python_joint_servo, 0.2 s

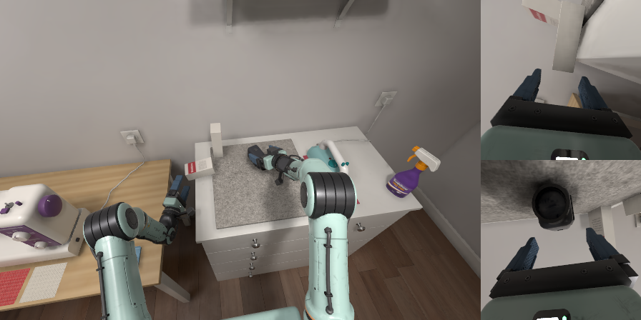R joints -15 40 -33 95 -60 -34 41, 621 -196 97, 83 31 -46, -35 94 0, 94. L joints 4 57 -12 107 151 81 -85, 565 159 17, 96 -29 4, 0 -15 -99, 74. Torso joints 330. Camera 32 -12 753, 65 -10 -76, -15 -99 0
right.servo_j([-0.256, 0.699, -0.582, 1.650, -1.044, -0.588, 0.719])
right.gripper.move(0.094)
left.servo_j([0.077, 0.992, -0.209, 1.867, 2.632, 1.417, -1.488])
left.gripper.move(0.074)
torso.move(0.330)

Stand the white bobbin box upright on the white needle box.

left.servo_j([0.070, 1.007, -0.202, 1.815, 2.640, 1.379, -1.475])
